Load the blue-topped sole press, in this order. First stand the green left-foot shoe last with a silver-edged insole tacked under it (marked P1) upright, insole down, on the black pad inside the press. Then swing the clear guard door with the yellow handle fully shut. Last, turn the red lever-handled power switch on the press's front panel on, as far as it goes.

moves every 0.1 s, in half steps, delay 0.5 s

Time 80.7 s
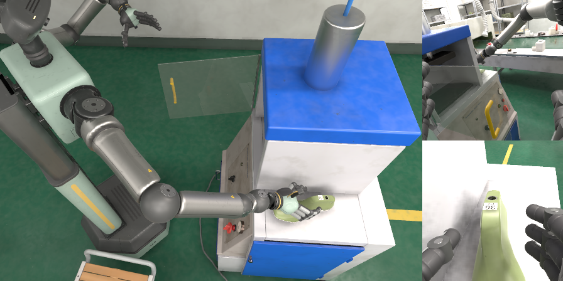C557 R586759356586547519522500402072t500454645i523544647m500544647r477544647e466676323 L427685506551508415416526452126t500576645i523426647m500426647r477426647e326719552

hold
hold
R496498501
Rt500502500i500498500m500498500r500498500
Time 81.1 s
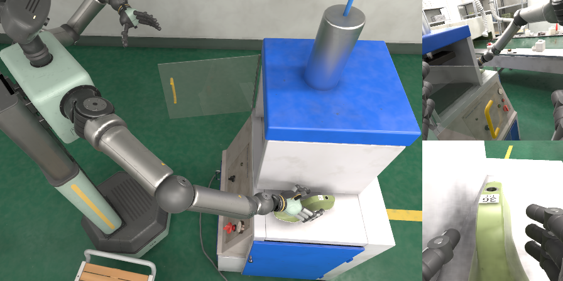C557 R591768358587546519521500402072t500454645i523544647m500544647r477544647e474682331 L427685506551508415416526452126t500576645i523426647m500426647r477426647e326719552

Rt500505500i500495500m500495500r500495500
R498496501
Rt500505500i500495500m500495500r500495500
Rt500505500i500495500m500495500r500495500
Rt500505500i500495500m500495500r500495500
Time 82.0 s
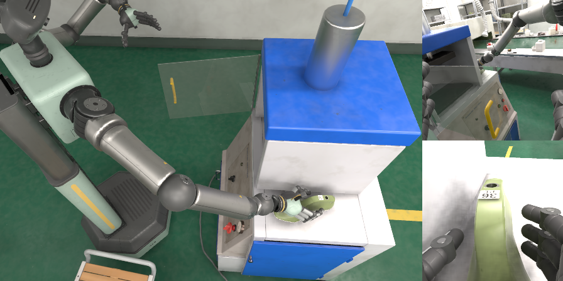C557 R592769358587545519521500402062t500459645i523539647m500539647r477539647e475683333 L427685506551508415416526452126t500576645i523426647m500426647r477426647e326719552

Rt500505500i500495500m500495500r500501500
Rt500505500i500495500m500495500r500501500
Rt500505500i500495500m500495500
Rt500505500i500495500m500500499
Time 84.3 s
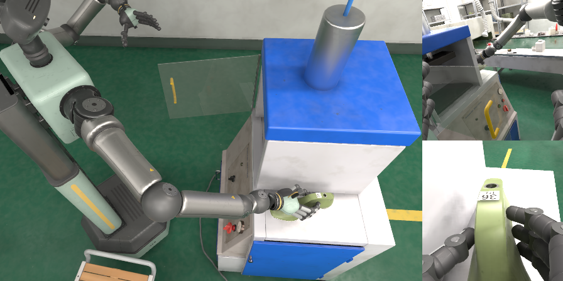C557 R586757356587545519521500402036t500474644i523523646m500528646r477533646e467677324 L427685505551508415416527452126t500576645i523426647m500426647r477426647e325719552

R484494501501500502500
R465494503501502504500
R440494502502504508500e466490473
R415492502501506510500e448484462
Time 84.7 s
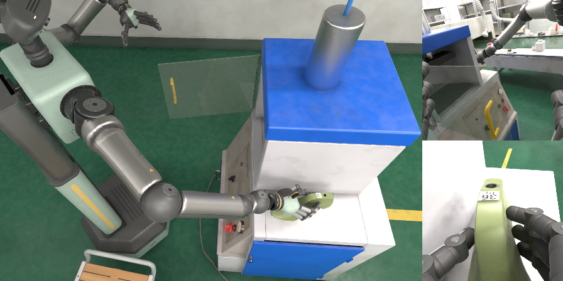C557 R586757355587545519521500402036t500474644i523523646m500528646r477533646e466677324 L427685505551508415416526452126t500576645i523426647m500426647r477426647e326719552

R399492504501506510500e442480462
R394492508504506511500e441478466
R392494511504506513500e443480472
R393496513502506514500e444480476
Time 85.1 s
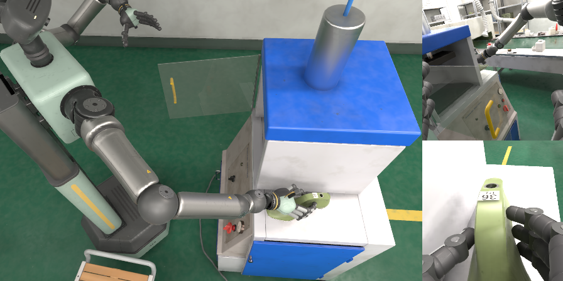C557 R581758356586547518520501402036t500474644i523523646m500528646r477533646e464675322 L428685505551508415416526452126t500576645i523426647m500426647r477426647e326719552

R393494514502506512500e442478476
R395492518504506511500
R392494523504504511500
R396496530502502512500
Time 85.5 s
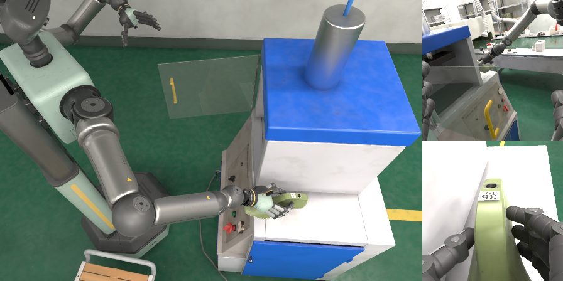C557 R560757356583553515515504401036t500474644i523523646m500528646r477533646e452671313 L427685505551508415416527452126t500576645i523426647m500426647r477426647e325719552

R400494542502500512500e464482492
R409492556503498510500e475490495
R428492571502494506500e500500500
R452494588499490504500e531512505
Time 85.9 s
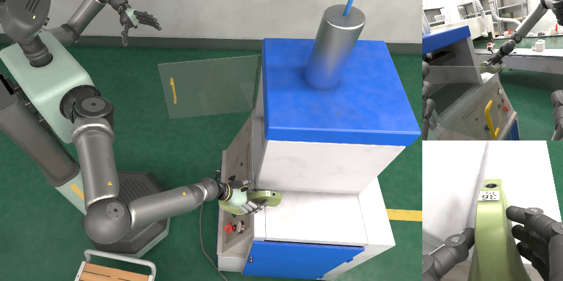C557 R537757360579560512509507401036t500474644i523523646m500528647r477533646e439666308 L427685505551508415416526452126t500576645i523426647m500426647r477426647e326718552

R479492601501488502500
R504492601499488498500
R527494599500488494500
R550496585501492489500
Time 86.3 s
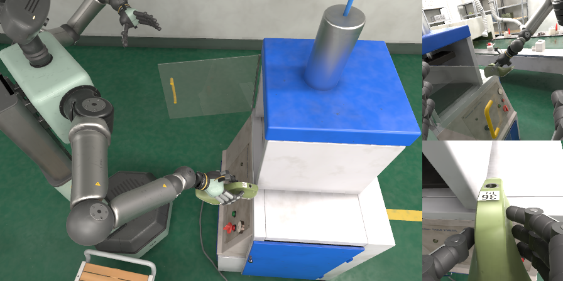C557 R517756370574566513509509401036t500474644i523523646m500528647r477533646e431662306 L427685505551508415416526452126t500576645i523426647m500426647r477426647e326719552

R566496578501496489500
R575498567499498490500
R581498558498500488500
R584500555498500488500
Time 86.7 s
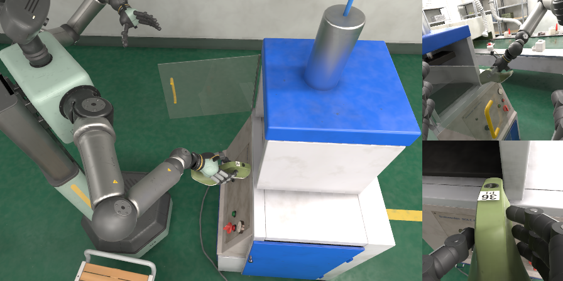C557 R515755391573565519518508402036t500474644i523523646m500528647r477533647e443666309 L427685506551508415416526452126t500576645i523426647m500426647r477426647e326719552

R585500551499500490500
R590502547499502490500
R593502544499502490500
R592504540500502492500e551518568
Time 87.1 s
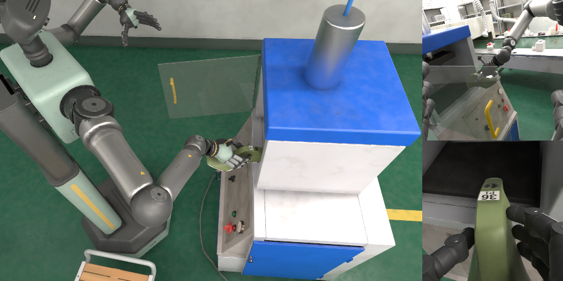C557 R531756407578559521521506402036t500474644i523523646m500528647r477533647e462674320 L427685506551508415416526452126t500576645i523426647m500426647r477426647e326719552

R594504538500502492500e547514569
R590502535498502494500e539516565
R586506528499502496500e535518566
R580506521e529516560
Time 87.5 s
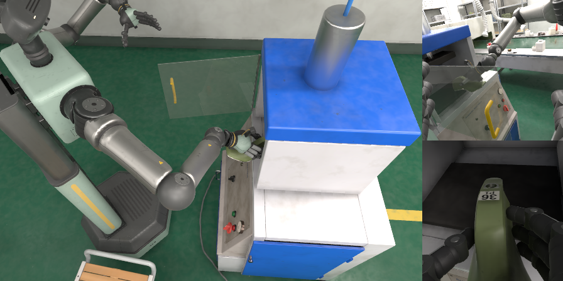C557 R551757419583552520521504402036t500474644i523523646m500528647r477533647e475680332 L427685506551508415416526452126t500576645i523426647m500426647r477426647e326719552

R571504518499500498500e523514554
R563502514499500498500e521512552
R551504509
R542506506
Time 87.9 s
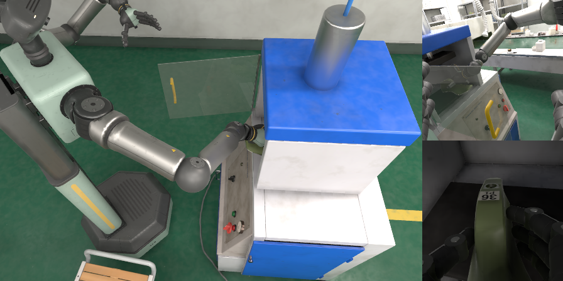C557 R569759426585549518520502402036t500474644i523523646m500528647r477533647e485684347 L427685506551508415416526452126t500576645i523426647m500426647r477426647e326719552

R528508504
R515508500
R502506499
hold
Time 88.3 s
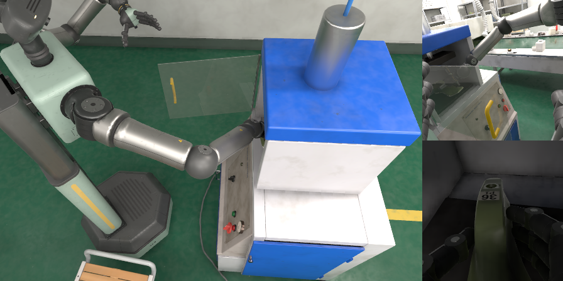C557 R588762432586547518519502402036t500474644i523523646m500528647r477533647e490687358 L427685506551508415416526452126t500576645i523426647m500426647r477426647e326719552

R497500497
hold
hold
R497496499
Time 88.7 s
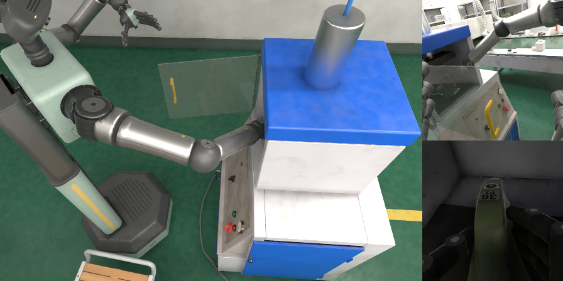C557 R594765433586547518519502402036t500474644i523523646m500528647r477533646e492689365 L427685506551508415416526452126t500576645i523426647m500426647r477426647e326719552

hold
hold
hold
R497498499t500518494i500490497m500489497r500489498
Rt500503500i500498500m500498500r500498500
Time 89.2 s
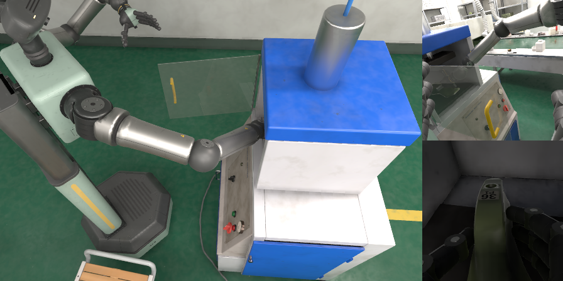C557 R594765433587547518519502402036t500474644i523523646m500528647r477533646e492690365 L427685506551508415416526452126t500576645i523426647m500426647r477426647e326719552

Rt500499500i500501500m500501500r500501500
hold
Rt500500499i500501500m500501500r500501500
Ri500502500m500501500r500501500
Rt500497500i500504500m500504500r500504500
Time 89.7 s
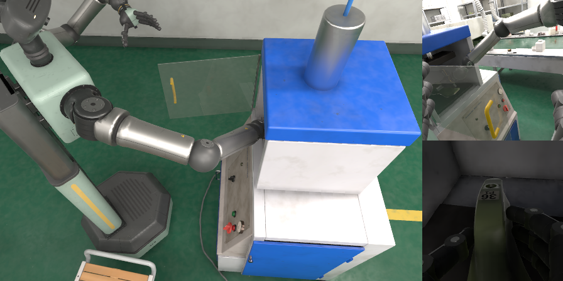C557 R594765433587547518519502402037t500474644i523523646m500528647r477533647e492689365 L427685506551508415416527452126t500576645i523426647m500426647r477426647e326719552

Rt500491500i500511500m500507500r500507500
Rt500486500i500514500m500510500r500510500
Ri500512500
Rt500493500r500504500
Rm500502500r500501500
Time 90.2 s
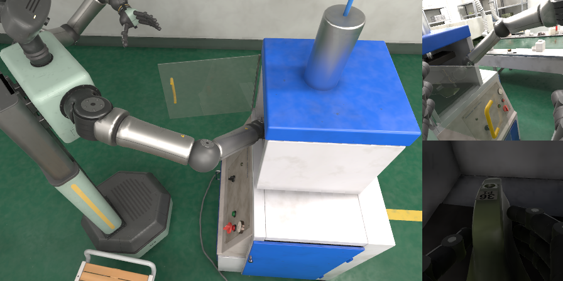C557 R594765433586547518519502402041t500471645i523525647m500530647r477535647e492689365 L427685506551508415416526452126t500576645i523426647m500426647r477426647e326719552

Rr500499500
Rr500498500
Rr500497500
Rr500497500
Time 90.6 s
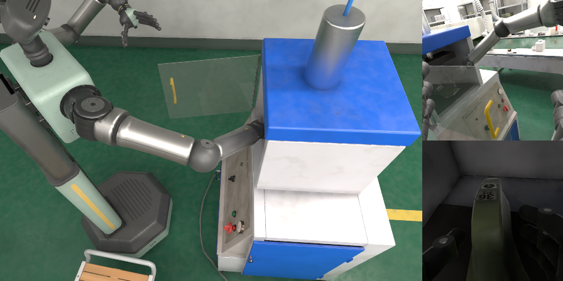C557 R594765433586547518519502402062t500459645i523538647m500539647r477544647e492689365 L427685506551508415416527452126t500576645i523426647m500426647r477426647e326719552

Rr500497500
hold
hold
R498496501499500498500
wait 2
R477492495t500499500i500502500m500501500r500501500 Lt500499500i500501500m500501500r500501500
R457486488t500496500i500505500m500504500r500504500 Lt500495500i500505500m500505500r500505500
R441482479 Lt500492500i500508500m500508500r500508500
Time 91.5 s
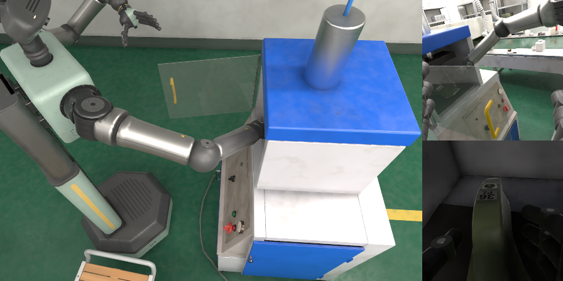C557 R594765433586547518519502402064t500458645i523539647m500540647r477541647e492689365 L427685506551508415416527452126t500576645i523426647m500426647r477426647e326719552

R431484473499502503500i500503500r500503500 Lt500490500i500510500m500510500r500510500
R423488468497502503500 Lt500490500i500510500m500510500r500510500
R416490466497500503500 Lt500491500i500511500m500511500r500511500
R412498460497502505500 Lt500493500i500511500m500511500r500511500
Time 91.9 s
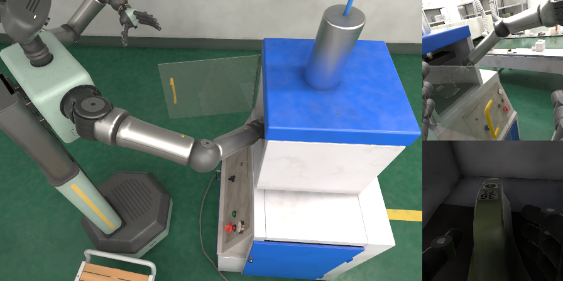C557 R592764433587547518519501402064t500458645i523540647m500540647r477540647e491689364 L427685506551508415416526452126t500576645i523426647m500426647r477426647e326719552

R410506459500502506500t500502500i500498500m500498500r500498500 L499500498t500494500i500511500m500511500r500511500
R410516461502502508500t500506500i500495500m500495500r500495500 L515506493504498505500t500494500i500510500m500510500r500510500
R409528464507502508500t500509500i500491500m500491500r500492500 L536514489510498512500t500493500i500504500m500504500r500504500
R412540467509504508500t500511500i500489500m500489500r500489500 L562524483514496519500t500492499i500504500m500504500r500504500
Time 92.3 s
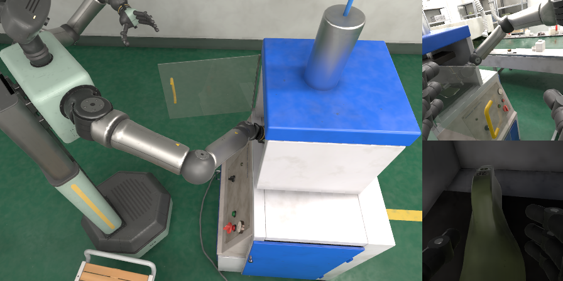C557 R578761427586548516518500402071t500455645i523544647m500543647r477544647e487686352 L427685506551508415416527452111t500565645i523437647m500437647r477437647e326719552

R415548468511504509500t500512500i500488500m500488500r500488500 L580534475518494524500i500500499m500500499r500500499e577456520
R416554467511502509500t500512500i500488500m500488500r500488500 L591540469520492525500t500495500i500505500m500505500r500505500e581446519
R423558461509504510500t500503500i500498500m500498500r500498500 L591540469522490523500t500501500i500501500m500501500r500501500
R427564456505504511500t500514496i500493498m500493498r500493498 L591540469519490519500t500499500
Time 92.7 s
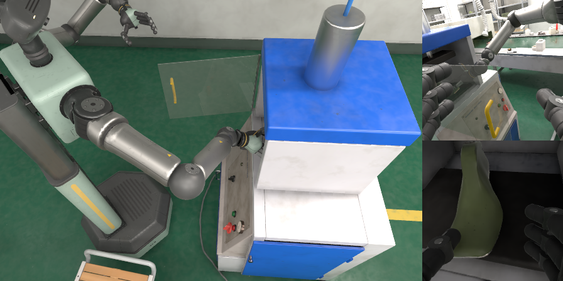C557 R558763418584552515517501401068t500456645i523542647m500542647r477542647e481683340 L429686505552510415416526452090t500558646i523450647m500450647r477450647e327718553

R436566449503502510500t500502500i500498500m500498500r500498500 L589540470514490517500t500497500i500501500m500501500r500501500
R445566446499500509500i500499500m500499500r500499500 L581536472509490514500t500485499i500507500m500507500r500507500
R448566441497502509500t500510498i500494499m500494499r500494499 L572530469506492513500t500498500i500499500m500499500r500499500
R450566440497502511500t500500501i500499500m500499500r500499500 L546518454504494507500t500500499i500498500m500498500r500498500
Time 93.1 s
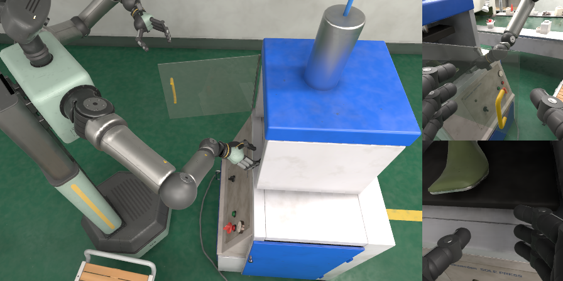C557 R540773411581556517514509401044t500468645i523529647m500529647r477530647e476683334 L445694500551528419414518452080t500551645i523453646m500453646r477453646e342710556

R453568437495500512500t500503500i500498500m500498500r500498500 L521508435503496503500t500504500
R454566435495500510500t500496502i500501501m500501501 L509502422501498502500
R458566433493500511500t500497501 L510498417
R462568432493500511500 L518498411
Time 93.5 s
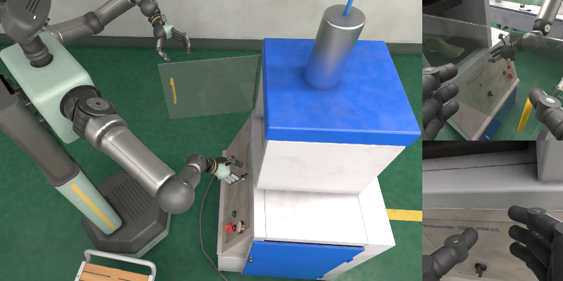C557 R526788400576562517511512401034t500474644i523526646m500526646r477526646e474685332 L465703494551543426415511448075t500548645i523456647m500456647r477456647e362704554

R465568434493500511500 L523498407
R465568434493500511500 L530498409501498502500
R464568432493500511500 L534498414
R464568432492500509500 L532498423
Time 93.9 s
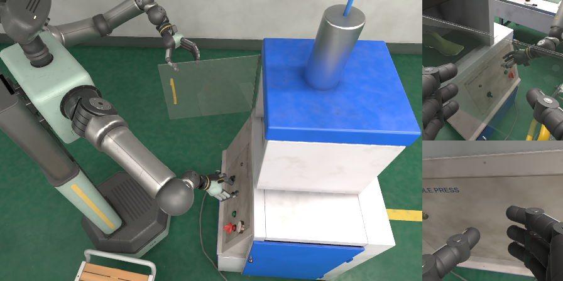C557 R516803386571569514510510401029t500477644i523523646m500524646r477524646e473688332 L473706481551547428416509447075t500547645i523454647m500454647r477454647e372705549

R463568434492500507500 L531498432499498498500
R459570435493500504500 L535498437499496498500
R460572439494502502500 L538500440499496498500
R459572450494504495500 L540498441
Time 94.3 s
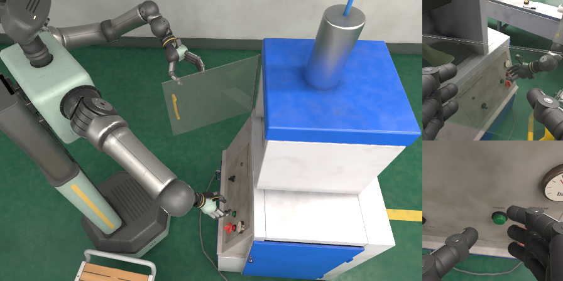C557 R508818371565575510509506401032t500475645i523524647m500524647r477524646e474693334 L478706461551547428416508446076t500547645i523454647m500454647r477454647e383707540

R462564466495506485500 L543498443499496498500
R468544491499508475500 L547498443497496497500
R479522515501510470500 L548498447497496497500
R489506533500510466500 L548498453499494498500
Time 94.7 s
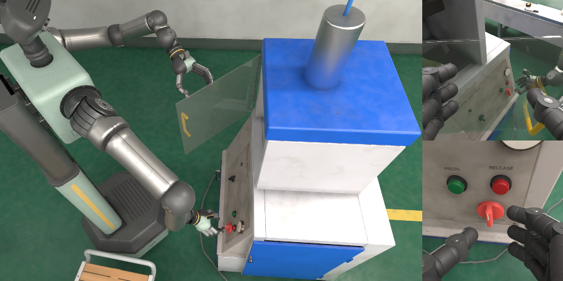C557 R500834356561579506509501400032t500475645i523524647m500524647r477524646e473703337 L487706445552547429417508445076t500547645i523454647m500454647r477454647e393706531

R495500544499510465500 L548498458499494498500
R503500543501510464500 L546498465
R511504543501510464500 L542498468499496496500e526472463
R527512538500508466500 L538496473e520472469
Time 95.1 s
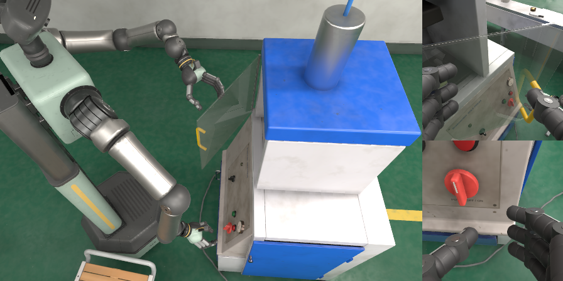C557 R493847348569572502506498400032t500475645i523524647m500524647r477524646e467722344 L497706432554546429418509443076t500547645i523454647m500454647r477454647e401704521

R537518530501506470500 L535496479497496499500e517478467
R537518518500504479500 L532498482497496499500
R532516507498502488500 L530498482499496498500
R519510500 L528498483
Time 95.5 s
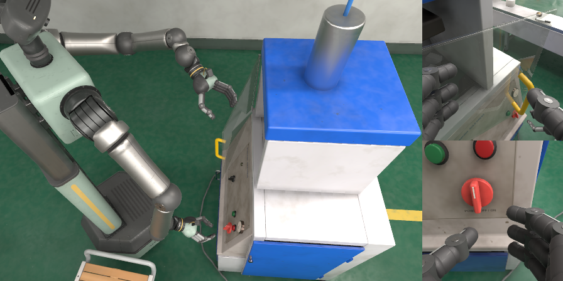C557 R493848356585553498498499400032t500475645i523524647m500524647r477524646e457738354 L508706423556545430420509441076t500547645i523454647m500454647r477454647e408700510

L525496486499498498500
L523496487e511462482
L518496492499498498500e511452495
Le504470501
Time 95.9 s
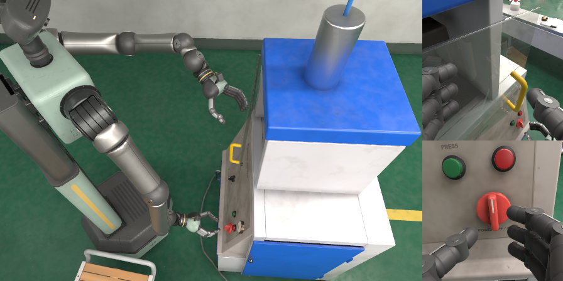C557 R500852363594534495494500400032t500475645i523524647m500524647r477524646e444750363 L517706418558543431421509439076t500547645i523454647m500454647r477454647e412695503

L494498506
L474498512
L458498521
L444498530
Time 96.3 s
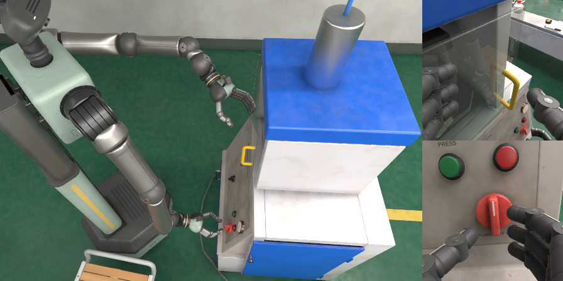C557 R503853363595532494494500400032t500475645i523524647m500524647r477524646e441751365 L524706414559543432422509438076t500547645i523454647m500454647r477454647e415689498

L436500537
L439498534
L451498526
L467498515
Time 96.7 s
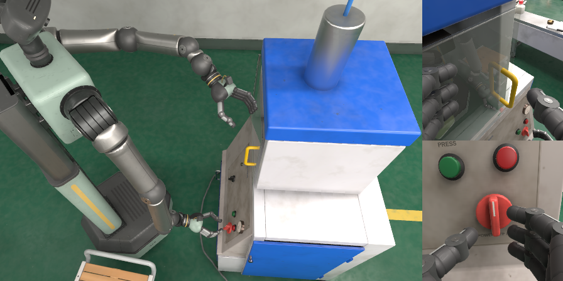C557 R503853363595532494494500400032t500475645i523524647m500524647r477524646e442751365 L523706415560542432423510437076t500547645i523454647m500454647r477454647e414687501

L482498508
L490498503
hold
hold
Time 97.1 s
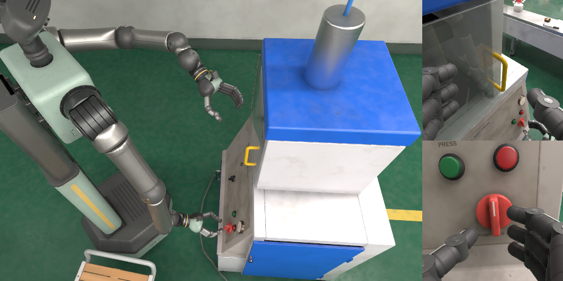C557 R503853363595532494494500400032t500475645i523524647m500524647r477524646e442751365 L513706421561542433423510437076t500547645i523454647m500454647r477454647e408694514

hold
hold
L494496502
hold
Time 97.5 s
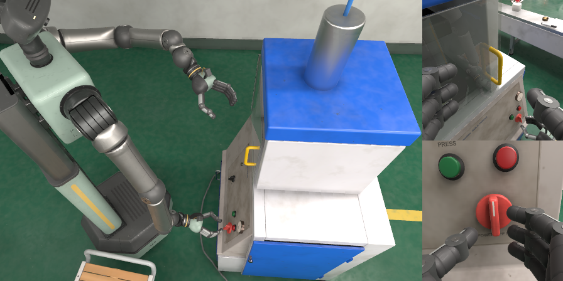C557 R503853363595532494494500400032t500475645i523524647m500524647r477524646e442751365 L507705424560542432423510437076t500547645i523454647m500454647r477454647e406696517

hold
L496498499
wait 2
R502496499
R508496500
R510496499
R510496499
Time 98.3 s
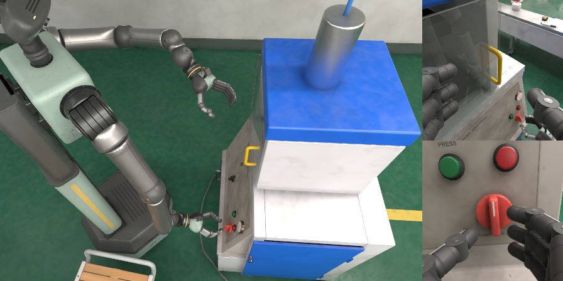C557 R503853363595532494494500400032t500475645i523524647m500524647r477524646e442751365 L507705425560542432423510437076t500547645i523454647m500454647r477454647e406696518

R508496500
R508498500
R508500500t500503500i500497500m500497500r500498500
R509500501t500503499i500499500m500498500r500499500
R509500501t500512496i500494498m500494498r500495498
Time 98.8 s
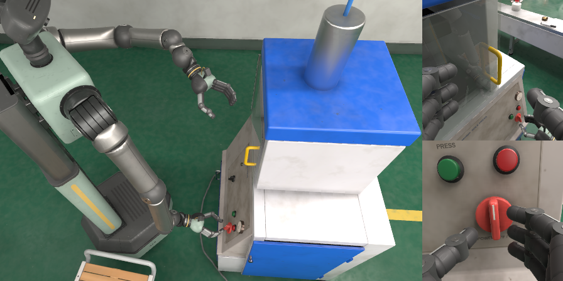C557 R505853363595532494494500400032t500475645i523524647m500524647r477524646e442751365 L507705425560542432423510437076t500547645i523454647m500454647r477454647e406696518

R510502499t500502500i500498500m500498500r500498500
R510502499t500504499i500497499m500497499r500498500
R508500500t500510497i500494499m500494499r500494499
R508500500t500498502i500500501m500500501r500500501
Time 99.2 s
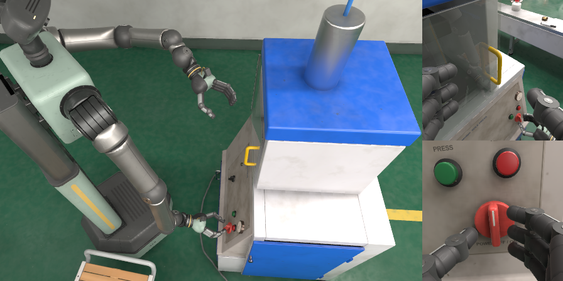C557 R507853362595532494494500400031t500475645i523524647m500524647r477524646e443751365 L507705425560542432423510437076t500547645i523454647m500454647r477454647e406696518

R498496501t500496502r500500501
Ri500503501m500503501r500502502
hold
hold
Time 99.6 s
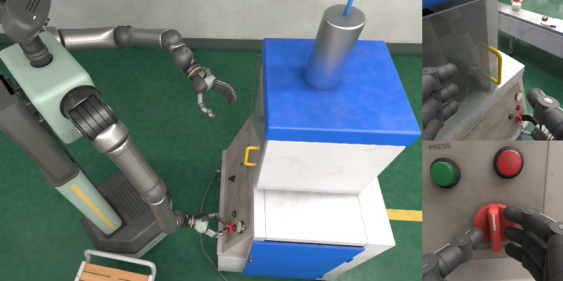C557 R509854362595532494494500400022t500480644i523520646m500520646r477521646e442751366 L507705425560542432423510437076t500547645i523454647m500454647r477454647e406696518

hold
hold
R498498501
Rt500502500i500498500m500498500r500499500
